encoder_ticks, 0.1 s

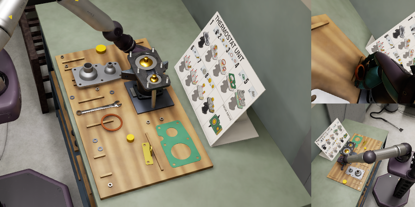R joints -48 74 -37 83 14 5 25, 637 163 832, 1 -24 -97, 100 0 1, 42, tips 16 8 125, 16 86 126, 6 43 74, -10 40 66, -21 39 59. Torso joints 782. Base. Camera 175 -1045 2104, 26 61 -75, 94 -35 5
1507,2890,1633,2990,2203,2101,2335,42,16,8,125,16,86,126,6,43,74,-10,40,66,-21,39,59,782,0,0,2048

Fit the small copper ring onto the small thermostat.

1508,2896,1633,2988,2205,2096,2337,42,15,8,125,16,86,126,6,43,74,-10,40,66,-21,39,60,782,0,0,2048
